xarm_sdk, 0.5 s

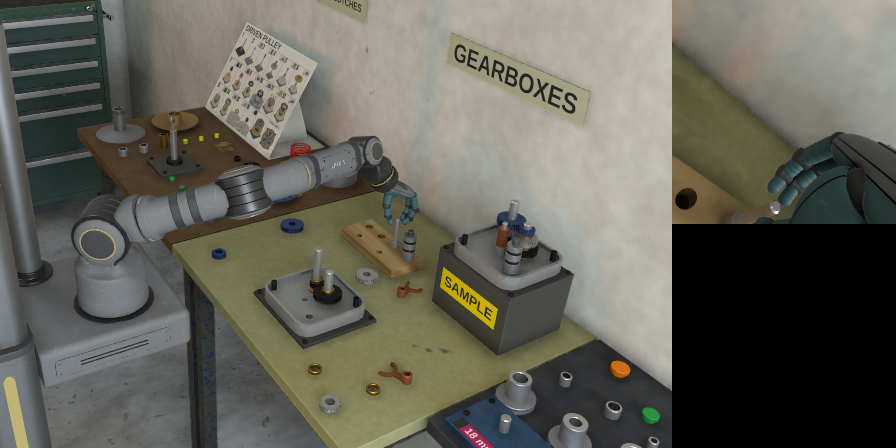R 693 -59 96, 0 0 -100, 98 -18 0, 19, tips 13 23 104, 20 55 105, 5 55 105. Base. Camera -259 -1198 947, 49 71 -51, 84 -54 6
arm.set_servo_cartesian([693.4, -59.4, 96.3, 179.9, -0.1, 79.8])
arm.set_gripper_position(204)
arm.move_thumb(12.9, 22.6, 103.8)
arm.move_index(19.8, 54.6, 104.6)
arm.move_middle(5.1, 54.6, 104.5)
base.move(0.0, 0.0, 0.0)

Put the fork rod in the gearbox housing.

arm.set_servo_cartesian([693.5, -60.1, 86.0, 179.9, 0.0, 79.8])
arm.set_gripper_position(237)
arm.move_thumb(12.9, 21.6, 104.6)
arm.move_index(19.8, 56.9, 105.0)
arm.move_middle(5.1, 56.8, 105.4)
base.move(-0.2, 0.0, 0.0)
